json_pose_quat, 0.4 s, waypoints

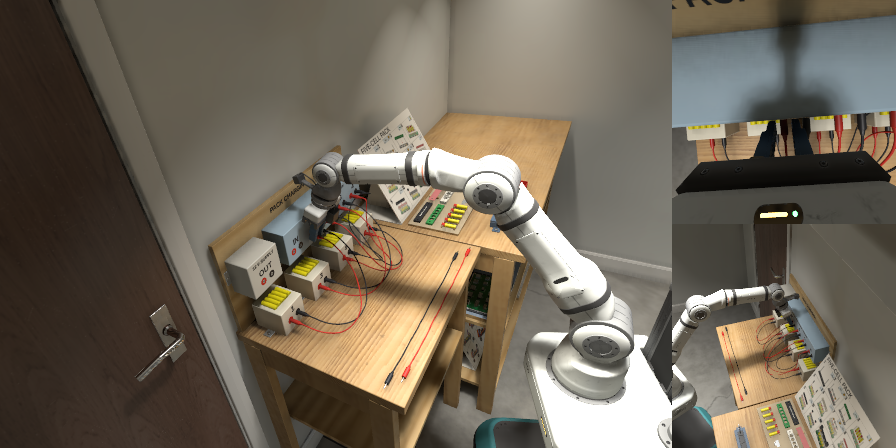R 720 -229 174, 32 -13 -94, -38 -92 0, 21. Base. Camera 454 681 821, 18 -81 -55, -98 -14 -12
{"arm": {"position": [0.720, -0.229, 0.174], "rotation": [0.034, 0.966, -0.191, 0.172], "gripper": 0.021}, "base": [0.000, 0.000, 0.000]}

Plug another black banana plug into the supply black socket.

{"arm": {"position": [0.705, -0.221, 0.185], "rotation": [0.035, 0.965, -0.195, 0.172]}}
